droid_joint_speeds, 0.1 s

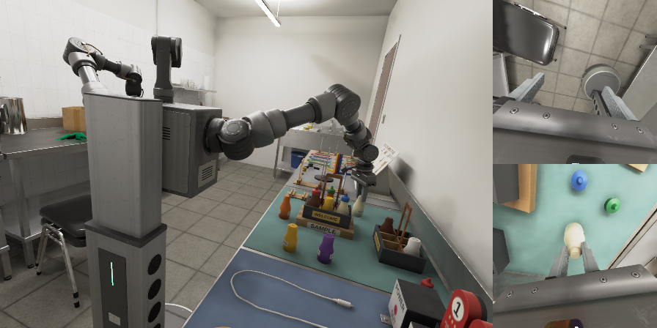R joints -48 132 -8 72 -30 35 -4, 489 -708 87, 7 -12 -99, 87 48 0, 25. L joints -18 131 18 113 -68 33 133, 416 478 236, 0 0 -100, 0 -100 0, 110. Torso joints 698. Base. Camera -633 -534 462, 92 30 -27, 34 -93 10

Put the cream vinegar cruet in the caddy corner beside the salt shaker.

[0.12, 0.02, -0.05, 0.05, -0.04, 0.02, -0.02, 0.82, 0.01, -0.01, -0.01, 0.00, 0.00, 0.00, -0.01, 0.00, 0.000, 0.000, 0.000, 0.00]
